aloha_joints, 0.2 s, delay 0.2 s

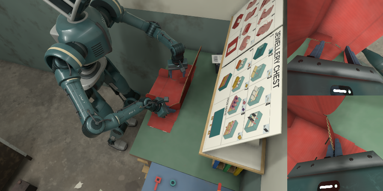R joints 57 40 -94 98 18 -34 56, 522 -86 25, 61 41 -68, 58 -81 3, 2. L joints 48 23 -52 88 50 -102 -22, 489 132 79, 2 0 -100, -93 -36 -2, 67. Torso joints 420. Base. Camera 676 -692 1041, -28 52 -81, 93 34 -11
[0.837, 0.408, -0.906, 1.542, 0.866, -1.789, -0.390, 0.61, 1.001, 0.699, -1.648, 1.706, 0.314, -0.587, 0.981, 0.02, 0.420, 0.000, 0.000, 0.000]

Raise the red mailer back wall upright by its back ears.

[0.827, 0.398, -0.912, 1.500, 0.886, -1.789, -0.407, 0.60, 1.005, 0.703, -1.647, 1.717, 0.310, -0.594, 0.971, 0.00, 0.420, 0.000, 0.000, 0.000]
